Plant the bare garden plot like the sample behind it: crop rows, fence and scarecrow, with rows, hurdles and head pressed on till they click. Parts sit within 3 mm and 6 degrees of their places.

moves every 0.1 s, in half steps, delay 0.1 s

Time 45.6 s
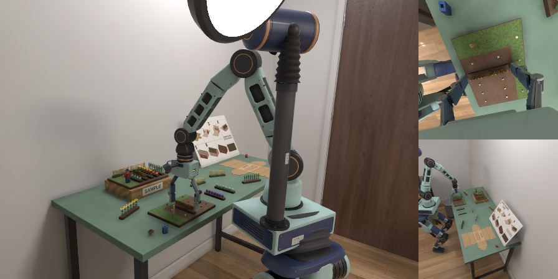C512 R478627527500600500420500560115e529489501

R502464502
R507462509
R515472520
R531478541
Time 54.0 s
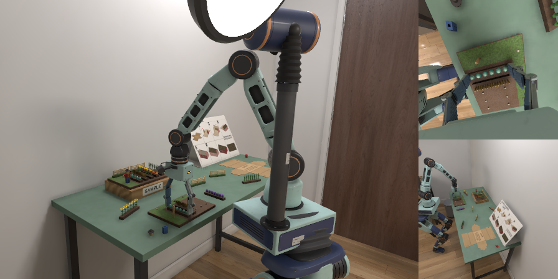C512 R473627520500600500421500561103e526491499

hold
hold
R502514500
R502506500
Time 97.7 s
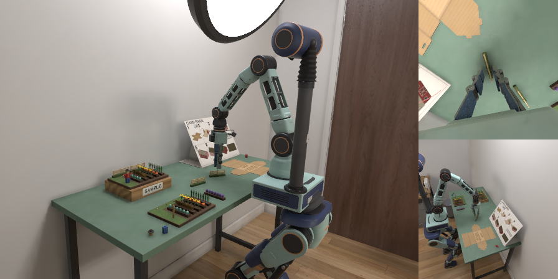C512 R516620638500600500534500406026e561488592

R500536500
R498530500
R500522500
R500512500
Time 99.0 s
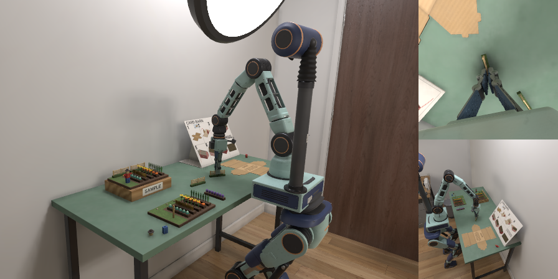C512 R516629638500600500534500406003e556492597

hold
hold
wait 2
R497482493
R492464485500496500500
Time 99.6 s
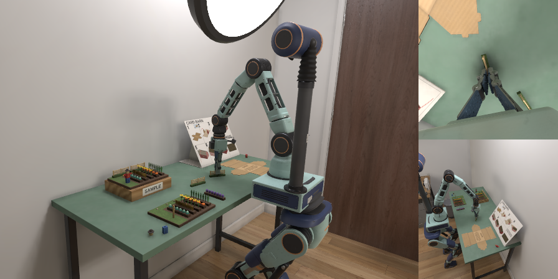C512 R516629638500600500534500406002e556492597

R479452461500490498500
R468452439500486498500
R459452421500482500500
R454458415500482500500
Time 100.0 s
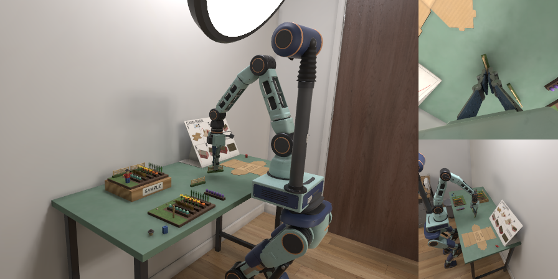C512 R512619630500600500540500408002e560488589

R450466410498482500500
R449474408498482500500
R447480404498482500500
R449488404498484500500
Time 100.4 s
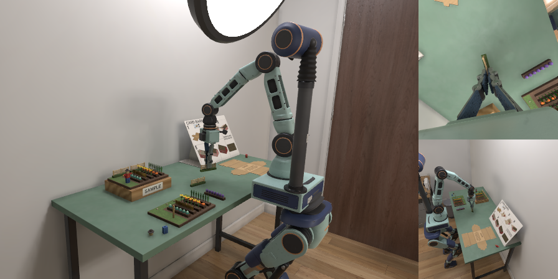C512 R501611610500600501553500415002e563485581

R449496406498484502500
R447500406498482502500
R447504404500482500500
R447508404500484500500
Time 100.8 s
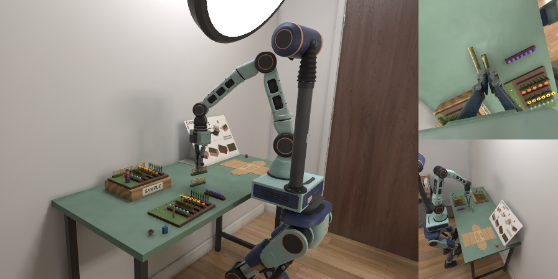C512 R490610589500600500563500423002e559486577

R447512404498484502500
R449516406498484502500
R450522410498484502500
R455526419500484502500
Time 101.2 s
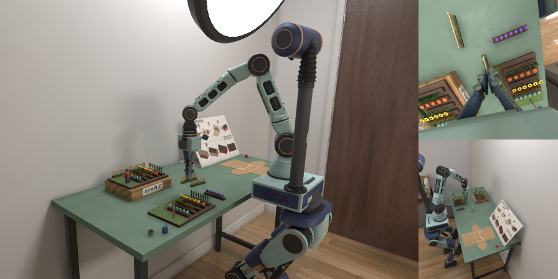C512 R479612567501600500572500431002e549490573

R467526437500488502500
R476526454500490502500
R485526476
R493524491
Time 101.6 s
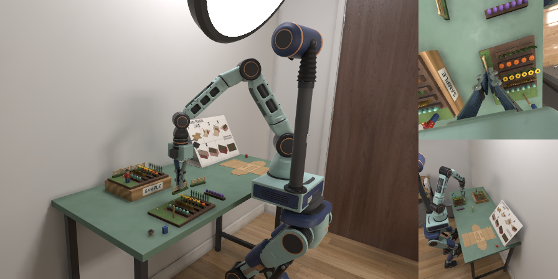C512 R472618553500600501579500439002e540495569

R500518500
R502510502
hold
hold
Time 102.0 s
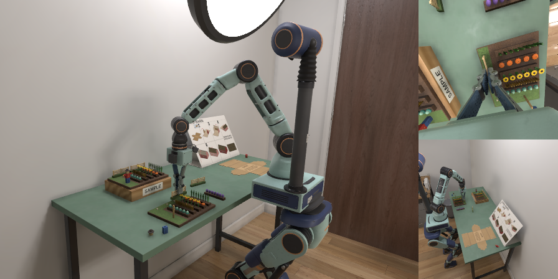C512 R471622552500600500579500439002e537496569

R500500500
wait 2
R500502500
R498506500500498500500
R500512500
R500514500
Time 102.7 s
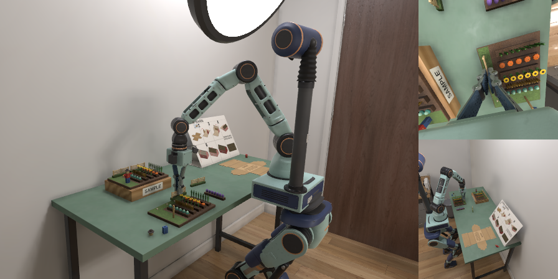C512 R471623552500600500580500440002e537497569

R500514500
R500514500
R500518500
R500524500
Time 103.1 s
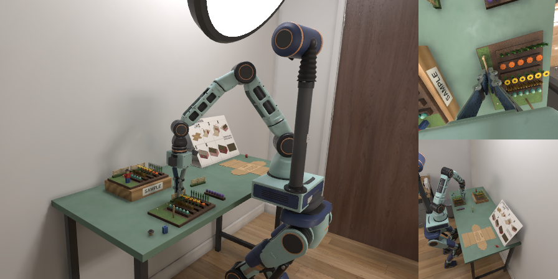C512 R471626552500600500580500440002e535498569

R500530500
R500534500
hold
hold
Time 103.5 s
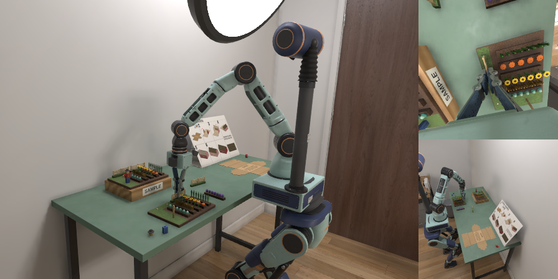C512 R471626552499600500580501440003e534498569

hold
R500518500
R500506500
R500502500
R500498500
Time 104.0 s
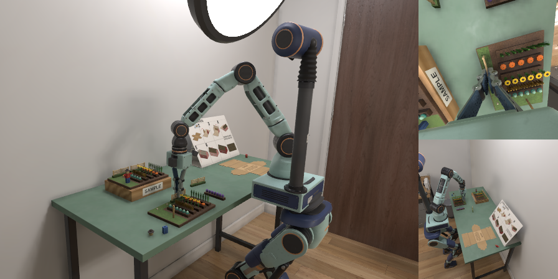C512 R471626552500600500580500440002e535498569

hold
hold
R500500500
R500502500500500500510
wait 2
